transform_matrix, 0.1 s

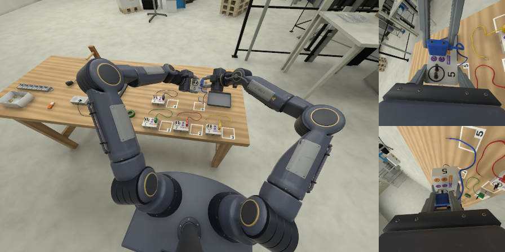R 653 79 1054, 37 75 -55, -78 -6 -62, 34. L 667 130 1011, 54 -56 -63, -78 -6 -62, 70. Camera 43 18 1523, 53 13 -84, 24 -97 0
right matrix: 0.496 -0.784 0.373 0.653 -0.659 -0.061 0.750 0.079 -0.565 -0.618 -0.547 1.054; gripper: 0.034
left matrix: -0.307 -0.784 0.540 0.667 -0.825 -0.064 -0.562 0.130 0.475 -0.618 -0.627 1.011; gripper: 0.070

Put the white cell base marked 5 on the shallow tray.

right matrix: 0.496 -0.784 0.373 0.654 -0.659 -0.060 0.750 0.080 -0.566 -0.618 -0.547 1.052; gripper: 0.024
left matrix: -0.308 -0.784 0.540 0.667 -0.824 -0.064 -0.563 0.130 0.476 -0.618 -0.626 1.011; gripper: 0.060
